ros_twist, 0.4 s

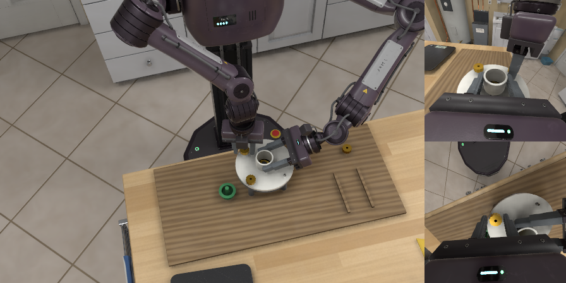R 419 -44 105, 0 1 -100, 27 96 1, 36. L 468 6 113, 0 -94 -34, -100 0 0, 49. Base. Camera 1159 -160 1366, -53 2 -85, 17 98 -8

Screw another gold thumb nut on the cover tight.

right_twist: {linear: {x: 0.000, y: 0.000, z: 0.000}, angular: {x: -0.01, y: 0.01, z: 0.00}}
right_gripper: {position: 0.000}
left_twist: {linear: {x: 0.000, y: 0.001, z: 0.000}, angular: {x: 0.00, y: 0.00, z: 0.00}}
left_gripper: {position: 0.040}
cmd_vel: {linear: {x: 0.000, y: 0.000}, angular: {z: 0.000}}
